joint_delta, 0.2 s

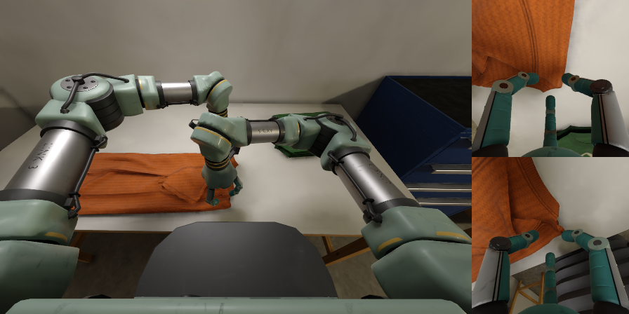R joints 81 6 -82 114 -139 125 32, 358 44 870, 0 0 -100, -86 -50 0, 44, tips 0 -30 147, 26 15 147, -26 15 147. L joints 97 17 -102 83 -112 97 66, 546 57 873, 0 0 -100, 86 51 0, 43, tips 0 30 146, 26 -15 147, -26 -15 147. Torso joints 288. Base. Head 0 48. Camera 106 0 1321, 67 0 -75, 0 -100 0

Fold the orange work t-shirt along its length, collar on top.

R481496483493483483505501t500501500i500500500m500500500 L478490497492489483512500t500500501i500500500m500500500 B500500500 E500500
